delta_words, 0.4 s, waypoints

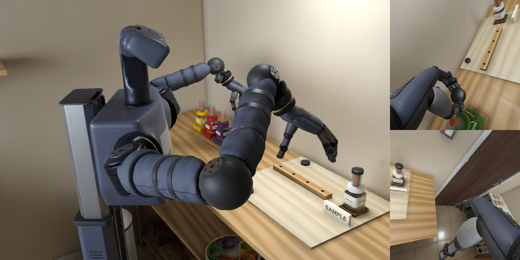R 244 469 932, 0 100 0, 100 0 -9, 96, tips 15 -12 123, 21 106 124, 4 106 125, -13 107 122, -28 104 102. L 164 631 1681, 1 100 0, -99 1 13, 30, tips 15 -23 124, 24 -69 125, 5 -68 125, -10 -43 56, -22 -42 51. Base. Camera 857, -2 39 92, 100 5 0

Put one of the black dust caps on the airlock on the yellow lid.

R right 0 L left 76 up 11 away 149 ccw 20 close 15t503471491i498514496m500513495r500500500l500500500 B500500500
